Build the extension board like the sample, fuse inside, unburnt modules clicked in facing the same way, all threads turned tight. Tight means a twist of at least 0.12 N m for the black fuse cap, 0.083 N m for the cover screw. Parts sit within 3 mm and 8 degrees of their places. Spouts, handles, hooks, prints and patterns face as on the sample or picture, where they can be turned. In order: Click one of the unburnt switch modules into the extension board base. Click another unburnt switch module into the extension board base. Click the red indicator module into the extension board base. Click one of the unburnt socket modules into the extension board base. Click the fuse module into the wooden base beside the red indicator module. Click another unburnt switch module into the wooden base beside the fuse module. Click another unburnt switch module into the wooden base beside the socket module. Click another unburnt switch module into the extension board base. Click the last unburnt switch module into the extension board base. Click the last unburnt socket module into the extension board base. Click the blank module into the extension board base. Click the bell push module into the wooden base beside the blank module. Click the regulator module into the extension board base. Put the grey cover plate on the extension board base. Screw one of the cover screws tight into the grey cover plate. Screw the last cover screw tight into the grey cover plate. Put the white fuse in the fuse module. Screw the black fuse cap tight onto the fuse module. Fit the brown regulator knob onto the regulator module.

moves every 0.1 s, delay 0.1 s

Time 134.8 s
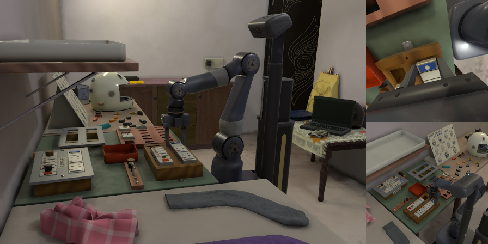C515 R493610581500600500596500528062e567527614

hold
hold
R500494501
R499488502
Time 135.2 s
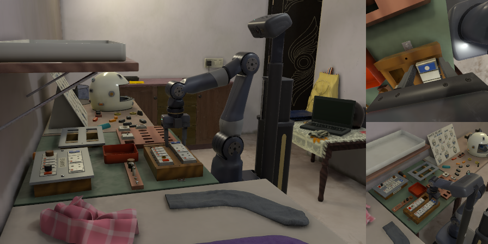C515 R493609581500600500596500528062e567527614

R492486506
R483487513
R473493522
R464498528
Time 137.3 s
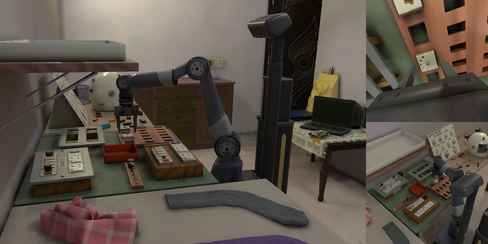C515 R435609626500600500596500528062e516533613

hold
R501499500
R502499499
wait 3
R501503500
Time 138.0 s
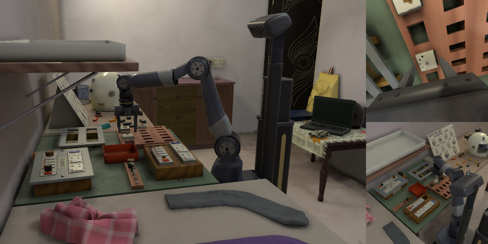C515 R436609626500600500596500528062e517532612

R501506500
R501509500
R501510500
R501509500
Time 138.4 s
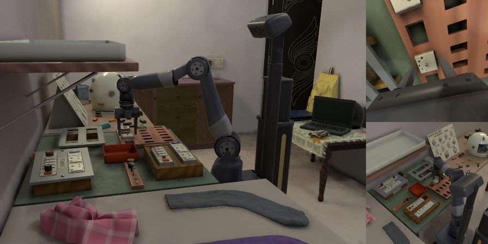C515 R436613625500600500596500528062e516533613

R500506501
R500502501
hold
R501499500500500500476
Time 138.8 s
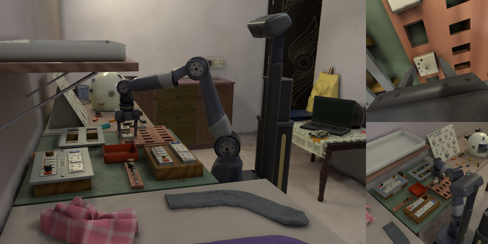C515 R436615626500600500596500528062e516533613

hold
hold
hold
hold
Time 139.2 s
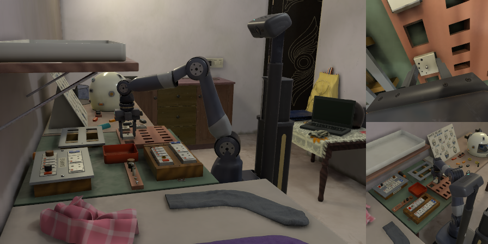C515 R436615626500600500596500528048e516533613

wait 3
R500495500
R500489500
R500483500
R501479499
R505478495
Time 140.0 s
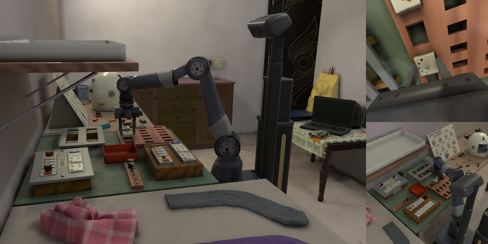C515 R436609626500600500596500528048e517532612

R509480488
R516486476
R523490466
R528493461
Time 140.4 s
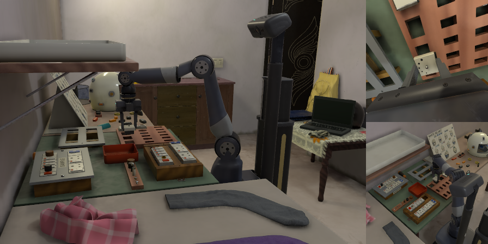C515 R441602618500600500596500528048e525529609

R529495459
R529496459
R529496458
R529496458
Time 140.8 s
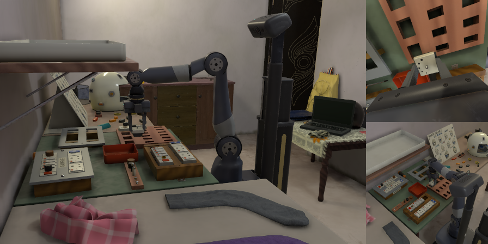C515 R453600600500600500596500528048e538527606

R528496459
R528496459
R527497461
R524498466
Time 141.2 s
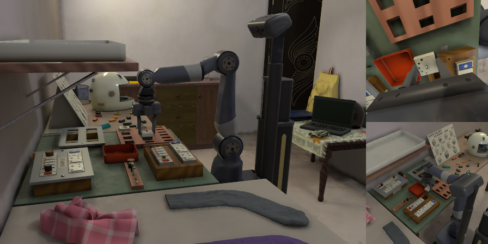C515 R466599582500600500596500528048e546526605

R518501474
R511503484
R505504492500500500500
R502503497
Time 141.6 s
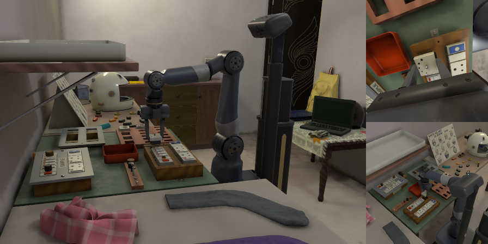C515 R473600572500600500596500528048e548526606

hold
hold
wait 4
R499499501
hold
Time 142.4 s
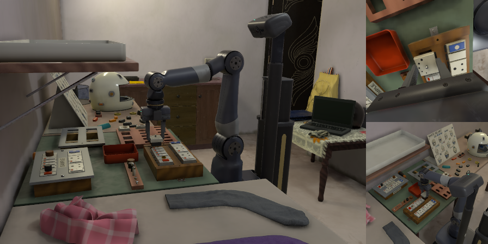C515 R473600572500600500596500528048e548526606

hold
R500500501
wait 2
R501503500
R501506500
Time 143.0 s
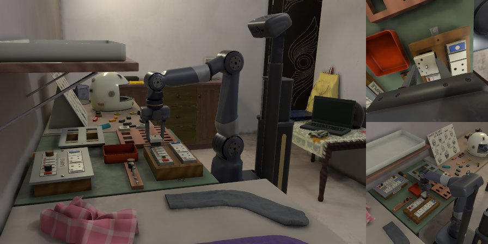C515 R473601572500600500596500528048e548526606

R501508500
R500508500
R500507501
R500506501
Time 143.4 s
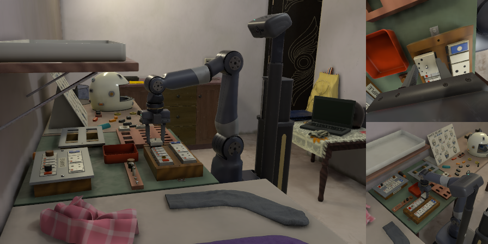C515 R473604572500600500596500528048e547526605

R500505501
R500504500
R500503501
hold
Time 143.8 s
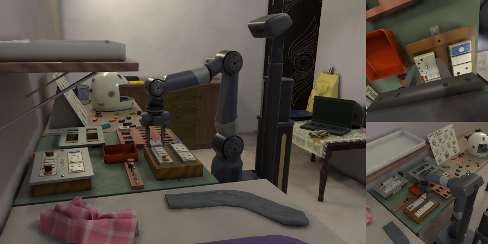C515 R473606572500600500596500528048e547526605

hold
hold
R500503501
R500508501
R500512501
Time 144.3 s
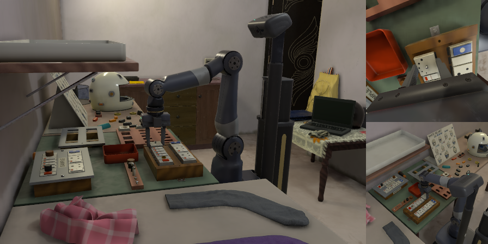C515 R473608572500600500596500528048e547526605

R500513501
R500515501
R500519501500500500500
R500519501
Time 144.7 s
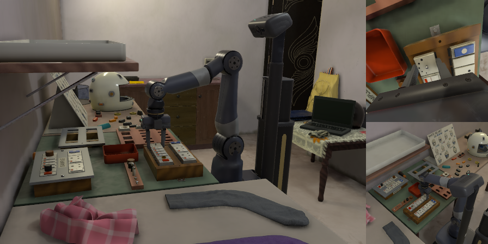C515 R473609572499600499596501528048e546525605

hold
R500515501
R500511501
R499507501
R499504501500500499514
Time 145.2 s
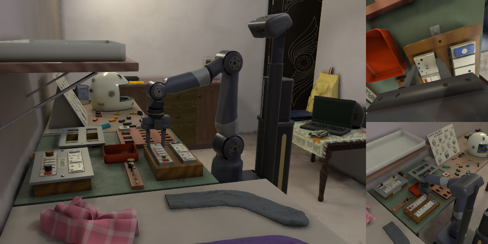C515 R473609572499600499596501528048e547526605

hold
R500502501
hold
hold
hold
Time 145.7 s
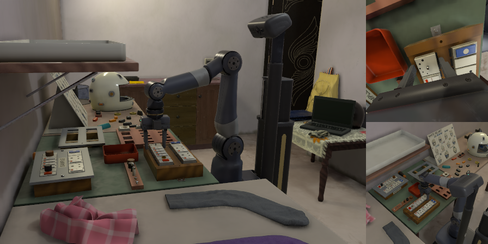C515 R473610572500600499596500528061e546526605

R501499501
R501493501e500491500
R501483500e500482500
R500477500e500477500
R500477500e500478500
